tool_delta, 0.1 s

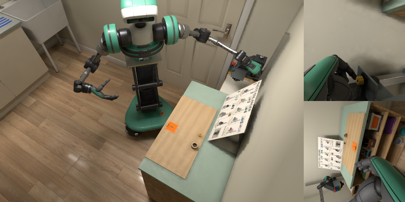R -293 961 811, 91 -16 39, 40 65 -65, 96, tips 15 -12 123, 21 106 124, 4 106 125, -13 107 122, -28 104 102. L 735 1110 1045, 53 77 36, -58 2 82, 7, tips 14 -32 124, 15 -64 125, 6 -44 74, -10 -40 66, -22 -39 59. Base. Camera 2064, -3 81 59, 100 4 0

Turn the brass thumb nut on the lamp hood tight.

R500499499500500500500t500500500i500500500 L508514491500500500501t501502500i499500500m500500500r500500500l500500500
